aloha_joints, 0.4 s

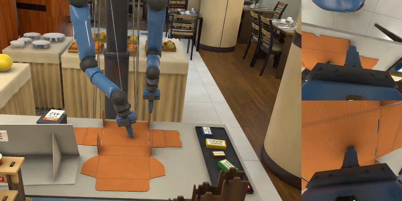R joints -30 10 73 13 -70 33, 455 62 796, 10 31 -94, 9 94 32, 0. L joints -9 -25 121 0 -88 3, 301 180 858, 13 -1 -99, 10 99 0, 0. Torso joints 765. Base. Camera 1761 -69 1643, -89 15 -44, 14 99 6
[-0.162, -0.442, 2.110, -0.006, -1.543, 0.058, 0.00, -0.532, 0.180, 1.276, 0.234, -1.214, 0.584, 0.00, 0.765, 0.000, 0.000, 0.000]

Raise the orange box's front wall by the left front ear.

[-0.147, -0.426, 2.097, -0.002, -1.548, 0.043, 0.00, -0.537, 0.191, 1.215, 0.226, -1.174, 0.581, 0.00, 0.763, 0.000, 0.000, 0.000]
